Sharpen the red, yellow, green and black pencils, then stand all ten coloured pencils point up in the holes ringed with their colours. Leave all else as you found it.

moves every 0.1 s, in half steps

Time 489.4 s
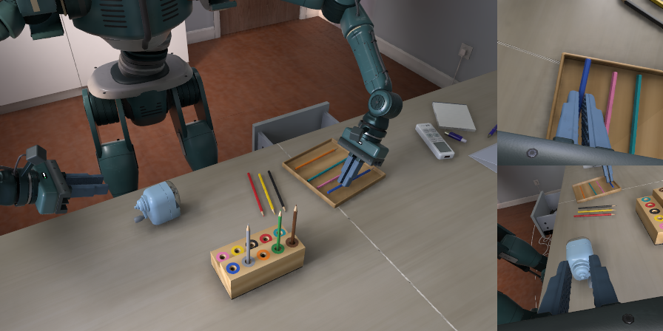C541 R428647408576542550555500416022e333607431 L557681445463588470444505583006e559596525

L446472465487522477500e504470496
L445476463488524475500
L444478462487522474500
L442480461489522473500
L442478461490524474500
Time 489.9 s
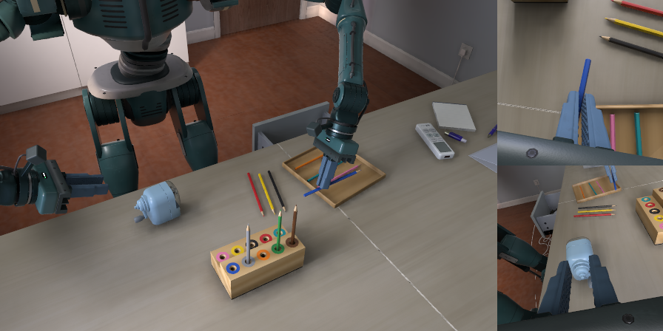C541 R428646408576542550555500416022e333607431 L541674435478591465467527591006e559590521

L444480459490524474500
L444482459491524473500
L444482459493524471500e484480444
L444482459493524471500
L444482459494524473500
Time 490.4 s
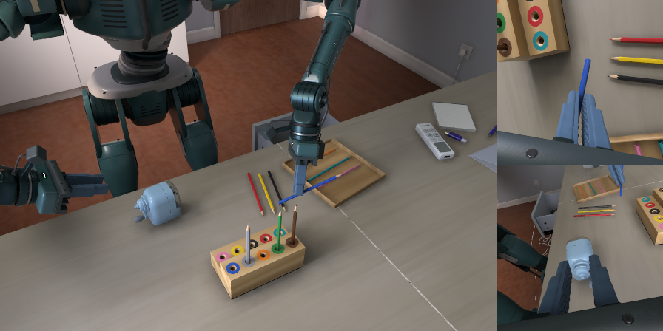C541 R428647408576542550555500416022e333607431 L526669424494592461497539592006e555585508

L444482459496524471500
L444482456497524470500
L445482455497522470500e461482430
L445482455497522470500
L448482455497524470500
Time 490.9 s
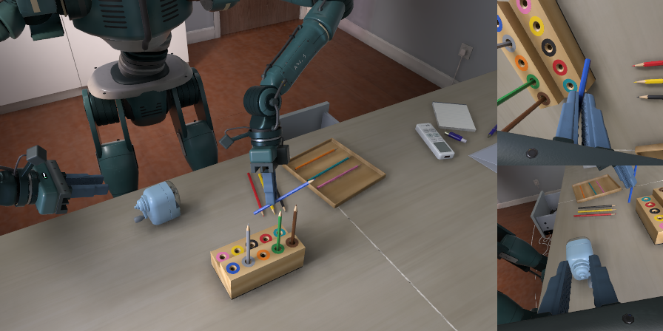C541 R428647408576542550555500416022e333607431 L510664412511590458529538588006e545582489

L447484454500522470500
L447484454500522470500e436484436
L447484451501522469500
L451484450503522470500
L453484445503522470500
